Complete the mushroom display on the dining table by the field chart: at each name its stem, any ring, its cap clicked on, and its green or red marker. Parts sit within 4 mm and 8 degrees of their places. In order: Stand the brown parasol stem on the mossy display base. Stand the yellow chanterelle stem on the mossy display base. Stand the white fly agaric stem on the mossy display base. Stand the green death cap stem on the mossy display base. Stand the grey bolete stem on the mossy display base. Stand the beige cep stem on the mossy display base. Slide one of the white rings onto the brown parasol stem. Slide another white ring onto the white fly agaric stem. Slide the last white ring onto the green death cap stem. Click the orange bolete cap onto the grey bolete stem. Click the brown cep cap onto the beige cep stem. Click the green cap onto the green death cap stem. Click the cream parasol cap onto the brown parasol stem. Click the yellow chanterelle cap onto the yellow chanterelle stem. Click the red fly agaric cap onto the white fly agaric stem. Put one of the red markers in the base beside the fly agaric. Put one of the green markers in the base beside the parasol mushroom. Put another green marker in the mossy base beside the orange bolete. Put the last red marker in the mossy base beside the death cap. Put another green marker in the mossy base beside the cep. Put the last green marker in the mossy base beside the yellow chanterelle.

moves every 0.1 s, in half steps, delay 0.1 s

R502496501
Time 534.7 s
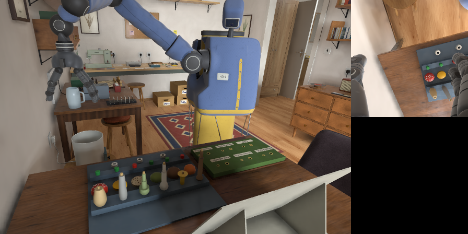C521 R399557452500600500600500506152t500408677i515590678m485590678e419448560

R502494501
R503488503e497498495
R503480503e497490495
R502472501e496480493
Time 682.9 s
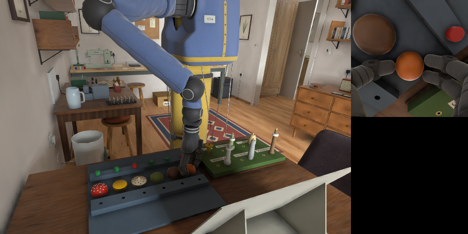C521 R520629432500600500543500590044t500465659i515532660m485532660e435479457

Rt500502500i500495500m500495500
Rt500500501i500499499m500499499
Rt500503500i500498498m500498498
Rt500507499i500496498m500495498
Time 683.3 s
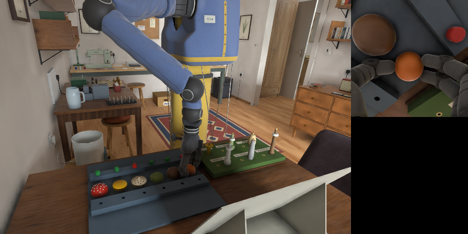C521 R520629432500600500543500590042t500465659i515529660m485529660e435479457

R502488502i500495498m500495498
R502474502t500507497i500495499m500494499
R502452502t500509496i500492498m500492498e490472500
R502436504
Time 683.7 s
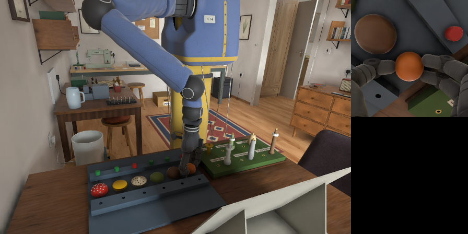C521 R520626432500600500543500590040t500467659i515529660m485529660e434476458

R516424508
R534424513
R557426518
R575432522e547474473
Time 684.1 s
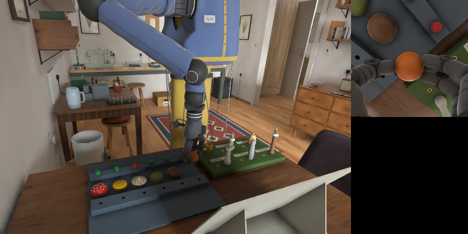C521 R525610434501600499543500590039t500467659i515529660m485529660e434469456

R585438526
R587444527
R587448527
R591450527500498502500e573486470
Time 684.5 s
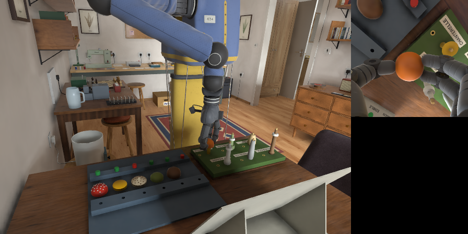C521 R543598439501600499543500590039t500467659i515529660m485529660e447465450

R591454529e581484470
R593456529e583482472
R593458529
R593458529
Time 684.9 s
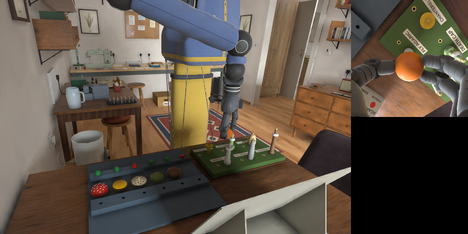C521 R563588445500600499543501591039t500467659i515529660m485529660e465461444

R595466531
R593474529
R583488526e582502490
R567506522e576486490
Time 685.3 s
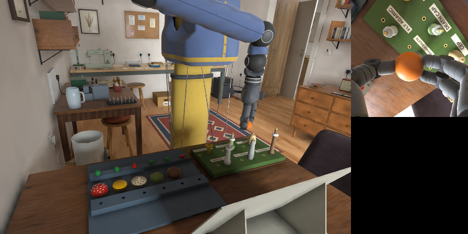C521 R583582451500600499542501591039t500467659i515529660m485529660e484460440

R542528515e558484494
R520546509e534512499
R508544502e512526500
R500548504e506536502
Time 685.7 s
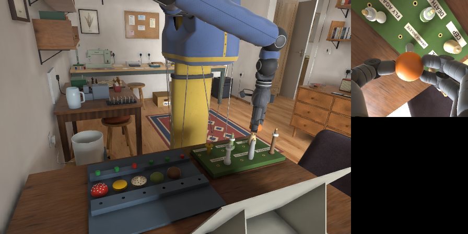C521 R591589453499600500542501591039t500467659i515529660m485529660e494460440

R498536504e502532502
R502514502e500514502
R500508504500500500500e496508500
hold
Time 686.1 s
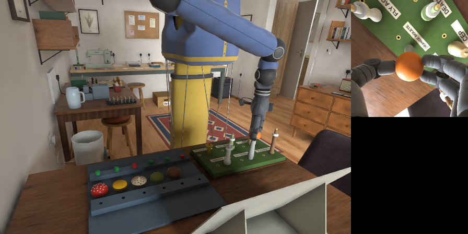C521 R591596453500600500542500591039t500467659i515529660m485529660e494464440

hold
hold
hold
hold
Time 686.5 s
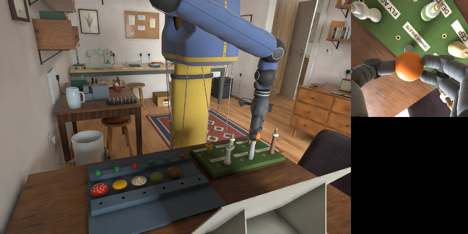C521 R591596453500600500542500591039t500467659i515529660m485529660e494464440

R502498502
R500500502
hold
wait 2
R502498504
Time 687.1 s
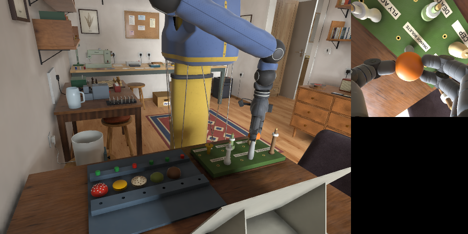C521 R591597453500600500542500591039t500467659i515529660m485529660e494464440

R502502504
R502506504
R502506502
R500506502
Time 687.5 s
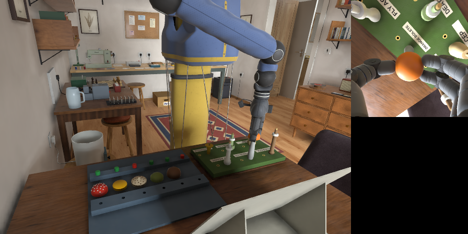C521 R591598453500600500542500591039t500467659i515529660m485529660e495465440

R500506504
R500506504
R502506504
R502506502
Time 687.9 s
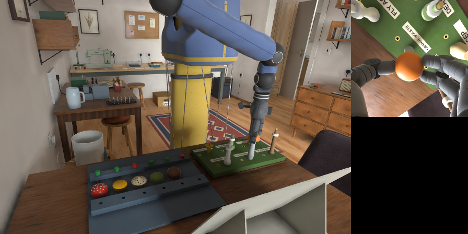C521 R591600453500600500542500591039t500467659i515529660m485529660e495467440

R500506502
R500506502
R500506504
R500508504
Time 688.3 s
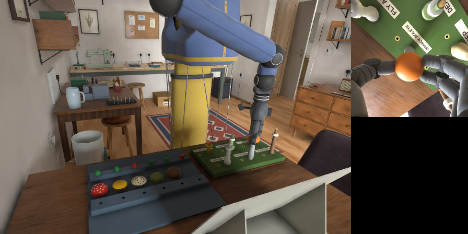C521 R591601453500600500543500591039t500467658i515529660m485529660e495467440

hold
R502498502
hold
R500498504
